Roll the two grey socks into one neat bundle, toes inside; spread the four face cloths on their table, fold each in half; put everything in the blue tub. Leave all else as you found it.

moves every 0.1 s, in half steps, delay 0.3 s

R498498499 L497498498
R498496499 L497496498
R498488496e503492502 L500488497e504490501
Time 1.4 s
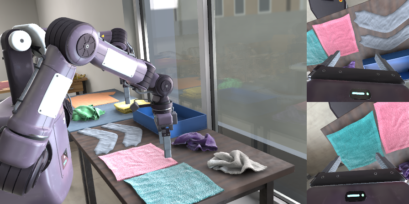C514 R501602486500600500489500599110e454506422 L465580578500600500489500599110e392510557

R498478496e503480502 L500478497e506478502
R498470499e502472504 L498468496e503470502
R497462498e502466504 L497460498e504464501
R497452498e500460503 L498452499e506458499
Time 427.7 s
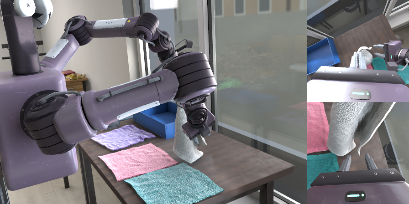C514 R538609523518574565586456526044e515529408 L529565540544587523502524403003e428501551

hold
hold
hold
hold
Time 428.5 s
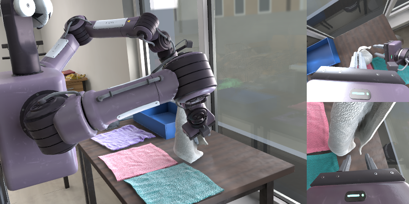C514 R538609523518574565586456526044e515529408 L529565540544587523502524403003e428501551

R506514512500500500497
R514528528
R515532531
R512530528
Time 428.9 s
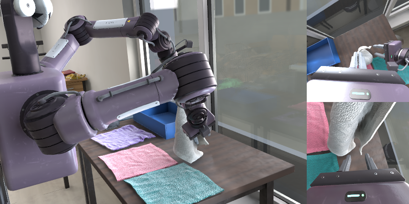C514 R538610524518574565586456526044e515529408 L529565540544587523502524403003e428501551

R510528524
R508526523501500498493
R506522519
R505516514
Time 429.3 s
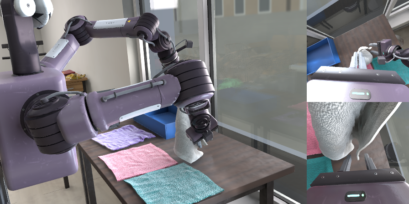C514 R541617530518574565586456527041e516534416 L529565540544587523502524403003e428501550

R501508506500500500500
hold
hold
R498496499500500500483
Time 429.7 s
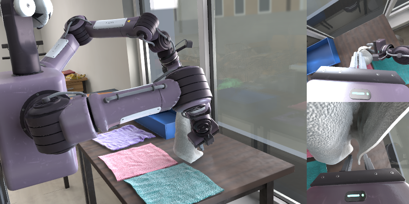C514 R543622534518574565586456527034e515538421 L529565540544587523502524403003e428501551

hold
R498498499
hold
hold
hold
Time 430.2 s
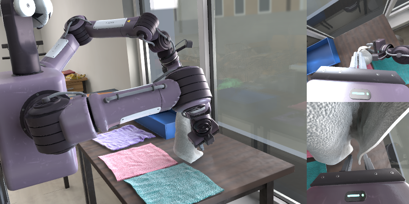C514 R543622535518574565586456527034e515538422 L529565540544587523502524403003e428501551

hold
hold
hold
hold
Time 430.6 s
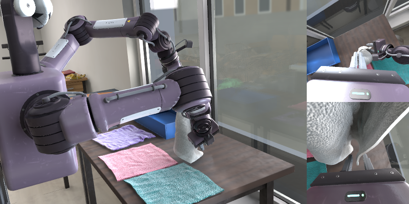C514 R543622534518574565586456527024e515538422 L529565540544587523502524403003e428501551

R498498499500500500483
hold
hold
hold
hold
